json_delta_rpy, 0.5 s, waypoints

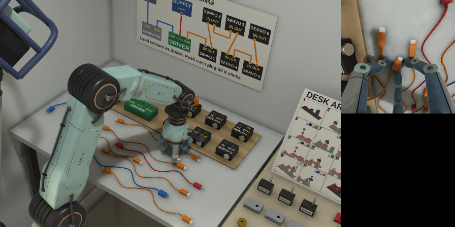R 432 -91 18, 0 0 -100, -89 45 0, 35, tips 0 -27 146, 21 12 146, -22 13 146. Base. Camera -564 -673 1152, 66 40 -64, 56 -83 5

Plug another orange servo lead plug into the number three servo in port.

{"arm": {"position": {"x": -0.3, "y": 0.0, "z": 23.6}, "grip": 0.24, "thumb": {"thumb_x": 0.0, "thumb_y": 1.2, "thumb_z": 0.2}, "index": {"index_x": 0.2, "index_y": 0.2, "index_z": 0.3}, "middle": {"middle_x": -0.4, "middle_y": 0.1, "middle_z": 0.0}}}
